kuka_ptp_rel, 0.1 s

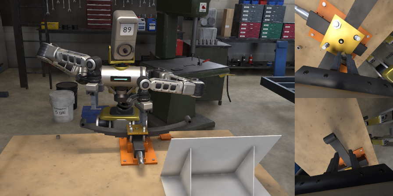R joints 131 31 -111 104 -57 84 164, 395 -107 233, 0 0 -100, -99 16 0, 30. L joints 91 40 -80 116 -84 100 -168, 373 128 139, -1 0 -100, -91 -42 1, 18. Torso joints 388. Base. Camera 1661 92 720, -94 4 -33, 3 100 3

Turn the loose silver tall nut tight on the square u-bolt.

L: PTP_REL {A1 -0.04, A2 0.14, A3 -0.02, A4 0.32, A5 -0.24, A6 -0.12, A7 0.07}
L: GRIP(0.0)
